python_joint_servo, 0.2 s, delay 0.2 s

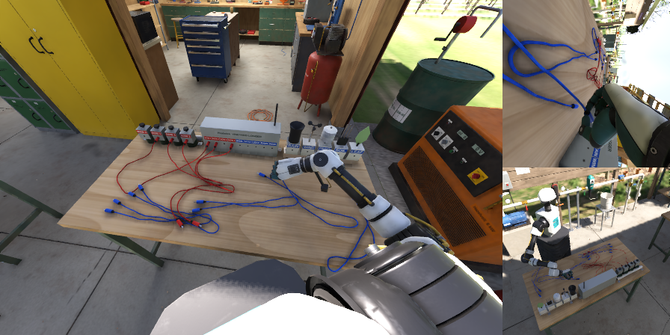R joints -1 50 108 88 -55 -108, 474 -316 60, 73 7 -67, -10 100 -1, 1, tips 17 35 106, 18 57 108, 7 45 63, -10 43 56, -22 42 50. Torso joints 395. Base. Head -22 48. Camera 69 -35 635, 61 -25 -75, -37 -93 0
arm.servo_j([-0.026, 0.864, 1.888, 1.543, -0.965, -1.884])
arm.gripper.move(0.001)
arm.move_thumb(0.017, 0.035, 0.106)
arm.move_index(0.018, 0.057, 0.108)
arm.move_middle(0.007, 0.045, 0.063)
arm.move_ring(-0.010, 0.043, 0.056)
arm.move_little(-0.022, 0.042, 0.050)
torso.move(0.395)
base.move(0.000, 0.000, 0.000)
head.move(-0.383, 0.838)

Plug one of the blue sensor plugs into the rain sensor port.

arm.servo_j([-0.126, 0.763, 2.011, 0.966, -0.762, -1.312])
arm.gripper.move(0.000)
arm.move_thumb(0.020, 0.052, 0.097)
arm.move_index(0.022, 0.041, 0.097)
arm.move_middle(0.007, 0.044, 0.064)
arm.move_ring(-0.010, 0.044, 0.055)
arm.move_little(-0.021, 0.041, 0.051)
